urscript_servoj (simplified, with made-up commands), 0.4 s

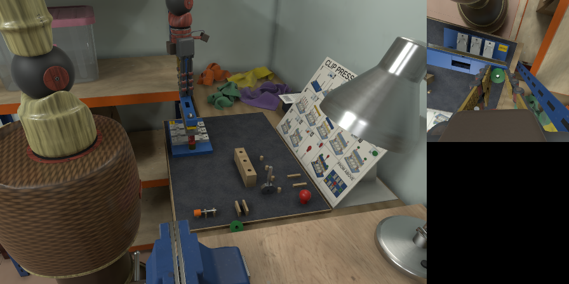R joints -40 -4 34 110 0 39 -159, 361 277 121, 0 0 -100, -33 94 0, 29. Torso joints 249. Camera 309 -720 551, 13 83 -55, 99 -15 0
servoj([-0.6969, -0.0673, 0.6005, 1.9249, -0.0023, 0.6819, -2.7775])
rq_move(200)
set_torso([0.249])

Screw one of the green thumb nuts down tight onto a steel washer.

servoj([-0.7015, -0.0676, 0.6023, 1.9251, -0.0116, 0.6785, -2.0741])
rq_move(218)
